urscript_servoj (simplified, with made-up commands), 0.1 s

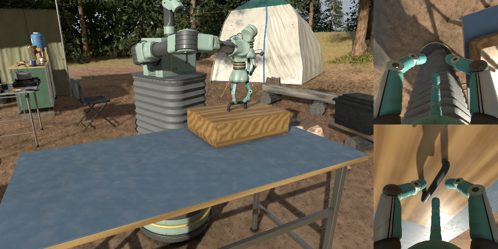R joints 101 9 -101 90 -109 95 -109, 489 23 163, 1 2 -100, 94 -35 1, 41, tips 0 -29 146, 25 14 147, -25 14 147. L joints 130 82 -110 132 -117 126 -2, 304 385 243, 0 -1 -100, 99 -14 0, 42, tips 0 29 147, 25 -14 147, -26 -15 147. Torso joints 355. Base. Camera 1194 -1056 462, -67 67 -32, 72 70 -2
right: servoj([1.7609, 0.1652, -1.7692, 1.5767, -1.8940, 1.6590, -1.9076])
right: rq_move(181)
right: set_thumb([0.000, -0.029, 0.146])
right: set_index([0.025, 0.014, 0.147])
right: set_middle([-0.025, 0.014, 0.147])
left: servoj([2.2615, 1.4393, -1.9155, 2.3077, -2.0466, 2.1939, -0.0361])
left: rq_move(179)
left: set_thumb([0.000, 0.029, 0.147])
left: set_index([0.025, -0.014, 0.147])
left: set_middle([-0.026, -0.015, 0.147])
set_torso([0.355])
set_base([0.000, 0.000, 0.0000])

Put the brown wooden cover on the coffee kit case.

right: servoj([1.7883, 0.1657, -1.7603, 1.5723, -1.8738, 1.6803, -1.9240])
right: rq_move(180)
right: set_middle([-0.024, 0.014, 0.147])
left: set_index([0.025, -0.014, 0.146])
set_base([0.000, 0.000, -0.0005])
